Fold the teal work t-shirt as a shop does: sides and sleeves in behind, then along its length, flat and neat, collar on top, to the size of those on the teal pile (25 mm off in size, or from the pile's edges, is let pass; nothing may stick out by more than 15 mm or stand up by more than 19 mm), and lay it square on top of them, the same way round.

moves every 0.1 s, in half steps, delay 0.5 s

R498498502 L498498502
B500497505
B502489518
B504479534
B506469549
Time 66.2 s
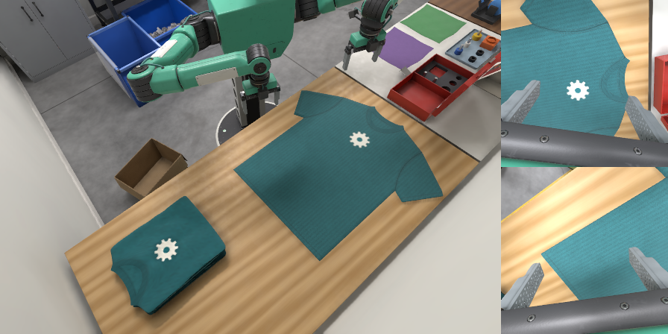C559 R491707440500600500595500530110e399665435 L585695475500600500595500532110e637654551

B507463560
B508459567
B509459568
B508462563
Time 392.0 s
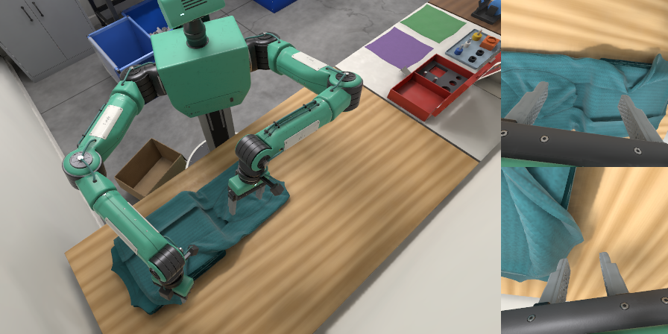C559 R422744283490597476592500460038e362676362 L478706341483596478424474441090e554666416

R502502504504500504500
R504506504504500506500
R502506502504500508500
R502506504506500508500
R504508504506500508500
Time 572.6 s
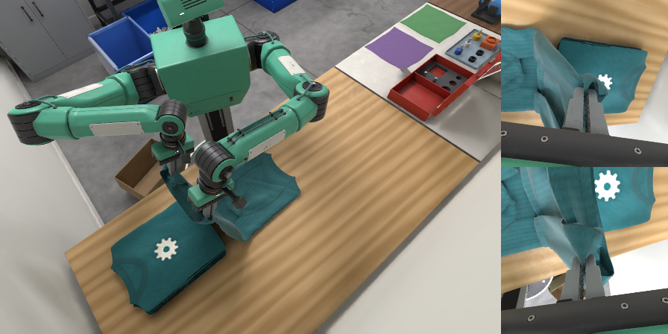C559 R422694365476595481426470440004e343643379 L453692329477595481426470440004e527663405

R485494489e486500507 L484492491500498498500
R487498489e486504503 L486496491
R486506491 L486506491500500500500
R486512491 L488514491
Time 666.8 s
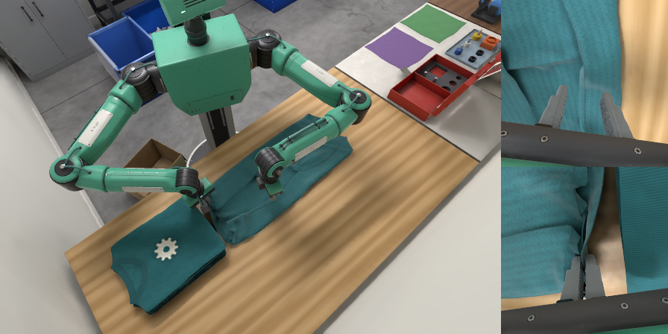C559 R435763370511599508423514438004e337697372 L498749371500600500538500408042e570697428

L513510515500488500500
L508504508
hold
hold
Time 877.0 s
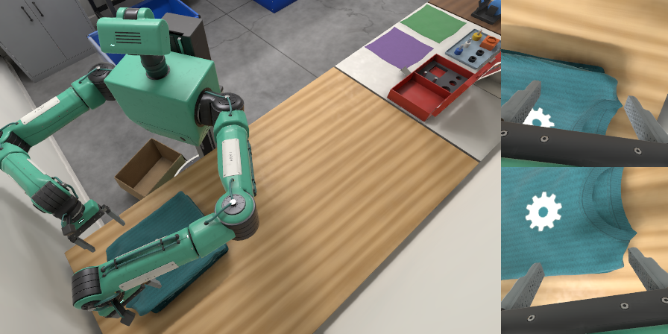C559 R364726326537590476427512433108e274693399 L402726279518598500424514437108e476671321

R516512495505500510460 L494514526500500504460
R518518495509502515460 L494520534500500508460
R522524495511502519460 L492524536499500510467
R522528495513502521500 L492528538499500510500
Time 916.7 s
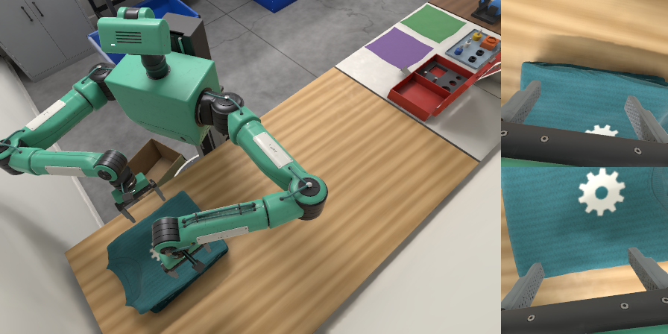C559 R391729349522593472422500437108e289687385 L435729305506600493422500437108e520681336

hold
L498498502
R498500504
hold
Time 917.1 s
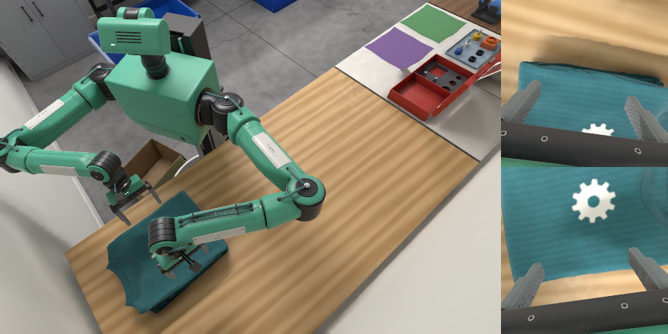C559 R389728346525592469422500437108e287688387 L434728304507599492422500437108e518680335

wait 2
R492496506496500498500 L496492498
R485494509494500496500 L490486491
R475492513492498494500 L481476485500500498500
R469490516490498493500 L477470477
R461486518486496491500 L474464470498500498500
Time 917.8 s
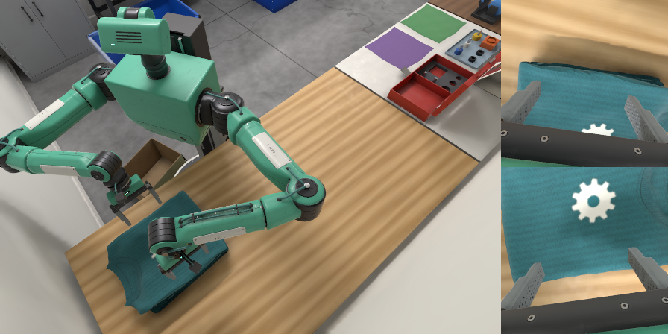C559 R389728347525592469422500437108e287688387 L434728304507599492422500437108e518680335

R459486520485496489500 L472462468498500498500
R457486522485496489500 L470458468
R457484522484496491500 L470458466500500498500
R457484522484496491500 L470458466e455474483
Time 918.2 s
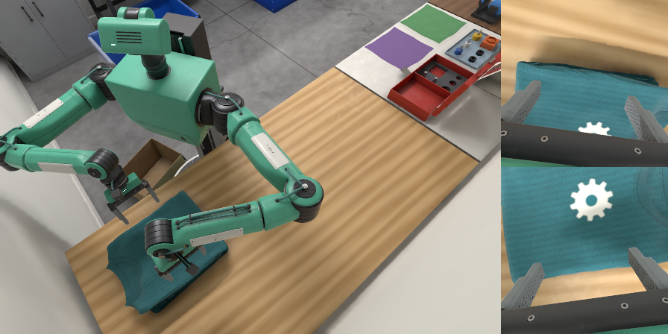C559 R387727348528590466423500437108e283689390 L432725301507599492422501437108e516679334

R459486520485496489500 L472460466500500498500
R461486518486498491500 L474462470
R467488516488498493500e462504562 L475468475498500498500
R475490513490498493500e471502552 L483476481
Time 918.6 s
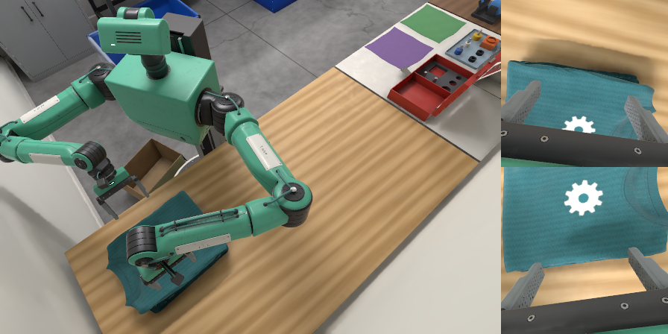C559 R378724351535584457424498435108e271693402 L426718294508599492422502437108e508676330

R483492509492498496500e484506535 L489482487
R494496506 L496490494
L500496498500500500500
R500500502
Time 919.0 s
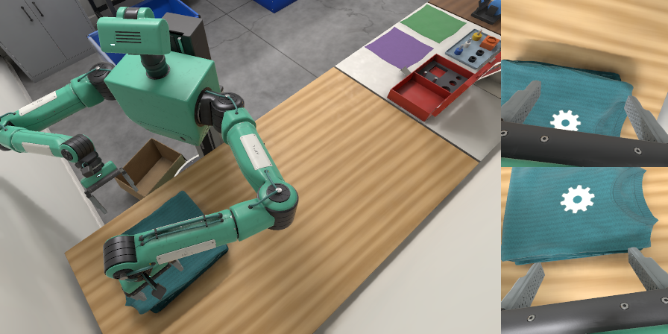C559 R369721355541576449426495433108e261696416 L420709287510599493422503437108e499671327

R500498502
L500498504
hold
hold
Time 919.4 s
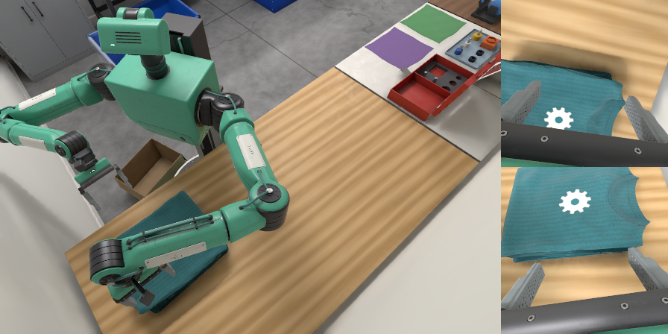C559 R365720357544571446427494432108e257696424 L417706283510599492422503437108e494669326

hold
hold
hold
hold
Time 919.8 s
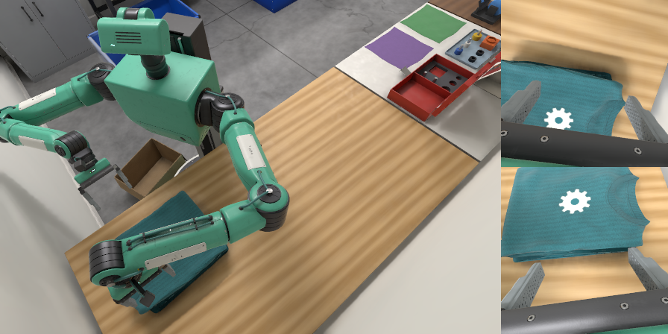C559 R365720357544572446426494433108e257696424 L417706283511599492423503437108e494669326

hold
hold
hold
hold
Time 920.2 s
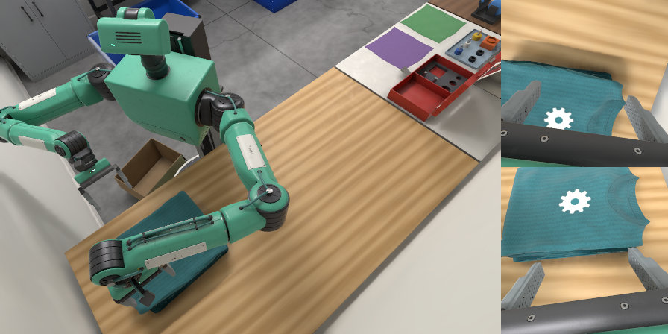C559 R365720357544572446426494433108e257696424 L417706283510599492423503437108e494669326

hold
hold
hold
hold
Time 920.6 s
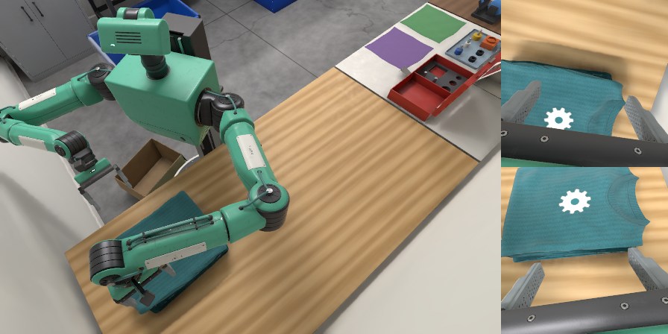C559 R365720357544572446426494433108e257696424 L417706283510599492423503437108e494669326

done
